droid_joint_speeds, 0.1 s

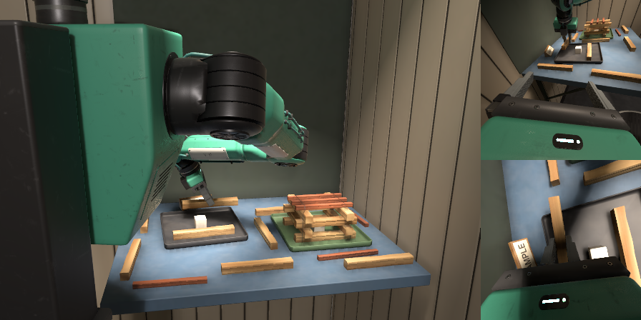R joints 67 18 -87 82 -134 100 -40, 647 -117 65, 22 -43 -88, -96 -27 -11, 21. L joints -23 50 -4 121 111 -30 88, 446 243 113, 57 -79 -24, -81 -49 -30, 110. Torso joints 712. Base. Camera -540 -314 510, 96 8 -25, 8 -100 0

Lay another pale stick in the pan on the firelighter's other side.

[0.00, -0.18, -0.26, 0.04, 0.03, -0.09, 0.21, 1.00, 0.00, 0.00, -0.01, 0.00, -0.01, 0.00, 0.00, 0.00, 0.001, 0.000, 0.000, 0.00]
